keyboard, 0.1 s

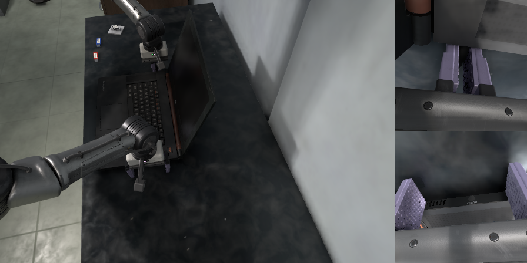R -141 734 386, 0 100 0, -99 0 -17, 94. L -157 735 820, 0 100 1, -99 0 -17, 10. Base. Camera 755, 0 82 58, 100 0 0

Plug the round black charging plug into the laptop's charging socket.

L> x10
